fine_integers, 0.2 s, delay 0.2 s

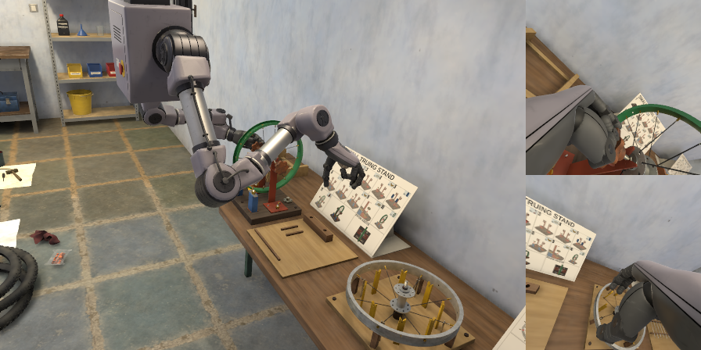R 442 -419 361, 0 0 -100, 93 -37 0, 64, tips 14 7 124, 24 86 125, 5 87 126, -11 40 66, -27 38 60. L 512 229 241, 19 -98 -5, -95 -20 25, 0, tips 22 -43 81, 21 -53 126, 5 -43 74, -11 -40 66, -27 -37 60. Base. Camera -267 -1247 871, 43 80 -42, 89 -45 6
44170,-41893,36132,-26028,-17580,-43,6439,1443,679,12442,2403,8577,12529,500,8657,12560,-1130,3993,6580,-2710,3791,5969,51207,22855,24121,14867,-9325,11365,0,2156,-4329,8054,2092,-5327,12650,500,-4340,7427,-1126,-3965,6610,-2697,-3730,5980,0,0,0

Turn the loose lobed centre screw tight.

44101,-41926,36133,-26035,-17579,-27,6499,1450,687,12444,2444,8548,12527,500,8674,12563,-1152,4048,6567,-2712,3790,5977,47321,22915,23682,14831,-9319,11351,0,2138,-4465,8078,1985,-4340,12325,500,-4319,7429,-1109,-3971,6664,-2687,-3730,5996,7,-10,0
